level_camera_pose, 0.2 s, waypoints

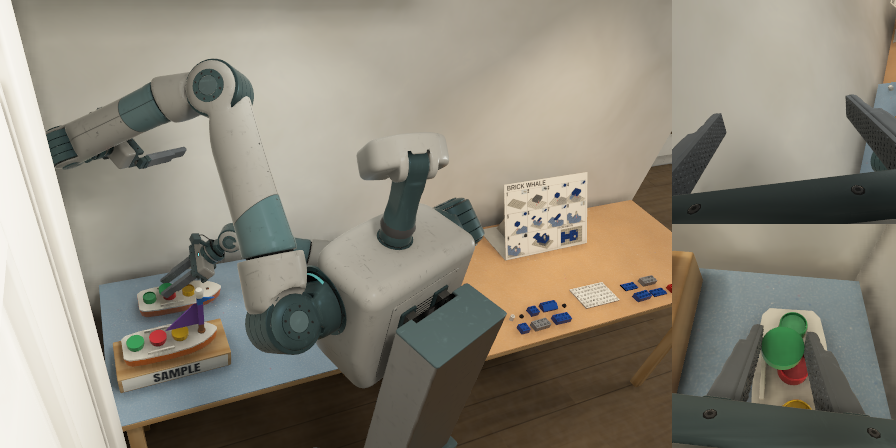R -373 1216 1128, -73 66 -21, -28 0 96, 44. L -338 677 1121, 49 27 83, 72 41 -56, 128. Camera 1317, 7 63 77, 99 -11 0
R407804532427566479472500596044 L416669530549527583572541444128

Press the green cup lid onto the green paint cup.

R394806531427566480472499596033 L415669530
